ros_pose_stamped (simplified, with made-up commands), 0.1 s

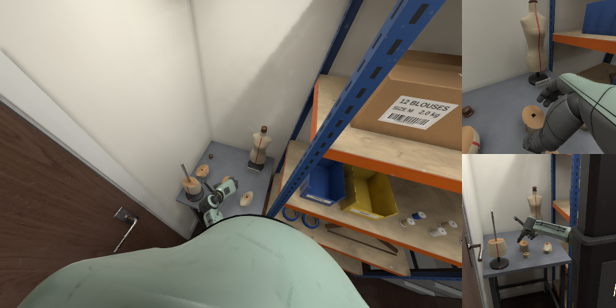R 488 226 120, 44 42 -79, 70 -72 0, 77, tips 19 8 149, 27 104 150, 5 104 150, -17 105 145. Base. Head 21 52. Camera 100 27 975, 57 22 -79, 36 -93 0
pose: {position: {x: 0.4876, y: 0.2256, z: 0.1195}, orientation: {x: -0.877, y: -0.356, z: -0.300, w: 0.119}}
gripper: {position: 0.0774}
thumb: {thumb_x: 0.0192, thumb_y: 0.0076, thumb_z: 0.1490}
index: {index_x: 0.0272, index_y: 0.1040, index_z: 0.1500}
middle: {middle_x: 0.0048, middle_y: 0.1044, middle_z: 0.1502}
ring: {ring_x: -0.0165, ring_y: 0.1049, ring_z: 0.1455}
base: {forward: 0.0000, left: 0.0000, turn_left: 0.000}
head: {pan: 0.366, tilt: 0.916}

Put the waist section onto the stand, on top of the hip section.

pose: {position: {x: 0.4850, y: 0.2137, z: 0.1119}, orientation: {x: -0.904, y: -0.261, z: -0.327, w: 0.091}}
gripper: {position: 0.0772}
thumb: {thumb_x: 0.0191, thumb_y: 0.0080, thumb_z: 0.1489}
index: {index_x: 0.0271, index_y: 0.1038, index_z: 0.1500}
middle: {middle_x: 0.0049, middle_y: 0.1037, middle_z: 0.1503}
ring: {ring_x: -0.0165, ring_y: 0.1051, ring_z: 0.1455}
base: {forward: 0.0001, left: 0.0000, turn_left: 0.000}
